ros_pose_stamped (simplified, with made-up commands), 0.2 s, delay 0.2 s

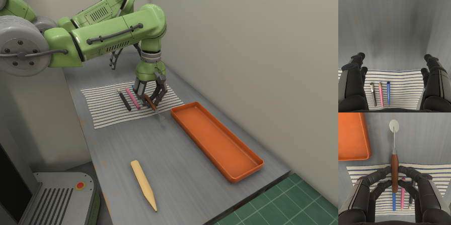R 505 73 54, 0 -1 -100, -91 -42 1, 12, tips 18 -13 146, 18 15 146, -18 14 146, -18 -14 146. L 405 360 59, 0 0 -100, 92 40 0, 126, tips 18 74 147, 18 -74 147, -18 -74 146, -18 74 146. Base. Camera 506 -495 448, 9 79 -61, 100 -6 7
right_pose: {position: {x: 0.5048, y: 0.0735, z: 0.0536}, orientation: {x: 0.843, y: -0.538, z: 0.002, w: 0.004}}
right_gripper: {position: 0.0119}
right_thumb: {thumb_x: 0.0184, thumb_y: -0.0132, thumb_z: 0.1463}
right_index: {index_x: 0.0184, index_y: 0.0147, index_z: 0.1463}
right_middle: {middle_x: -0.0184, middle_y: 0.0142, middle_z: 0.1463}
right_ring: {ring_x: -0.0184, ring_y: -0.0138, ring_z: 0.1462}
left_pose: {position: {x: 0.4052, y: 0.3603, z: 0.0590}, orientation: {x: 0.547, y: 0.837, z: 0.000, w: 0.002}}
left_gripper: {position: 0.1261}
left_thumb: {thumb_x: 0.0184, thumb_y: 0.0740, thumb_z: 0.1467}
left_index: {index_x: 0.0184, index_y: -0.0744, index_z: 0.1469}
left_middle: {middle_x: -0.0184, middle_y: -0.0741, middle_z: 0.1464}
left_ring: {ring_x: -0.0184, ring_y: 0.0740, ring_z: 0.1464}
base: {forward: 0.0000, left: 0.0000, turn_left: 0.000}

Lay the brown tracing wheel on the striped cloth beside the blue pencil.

right_pose: {position: {x: 0.4902, y: 0.1813, z: 0.0501}, orientation: {x: 0.840, y: -0.542, z: 0.000, w: 0.000}}
right_gripper: {position: 0.0000}
right_thumb: {thumb_x: 0.0184, thumb_y: -0.0046, thumb_z: 0.1429}
right_index: {index_x: 0.0184, index_y: 0.0011, index_z: 0.1411}
right_middle: {middle_x: -0.0184, middle_y: 0.0012, middle_z: 0.1414}
right_ring: {ring_x: -0.0184, ring_y: -0.0013, ring_z: 0.1412}
left_pose: {position: {x: 0.4054, y: 0.3603, z: 0.0589}, orientation: {x: 0.547, y: 0.837, z: -0.001, w: 0.002}}
left_thumb: {thumb_x: 0.0184, thumb_y: 0.0731, thumb_z: 0.1468}
left_index: {index_x: 0.0184, index_y: -0.0743, index_z: 0.1470}
left_middle: {middle_x: -0.0184, middle_y: -0.0743, middle_z: 0.1463}
left_ring: {ring_x: -0.0184, ring_y: 0.0742, ring_z: 0.1472}
base: {forward: -0.0002, left: 0.0000, turn_left: 0.000}
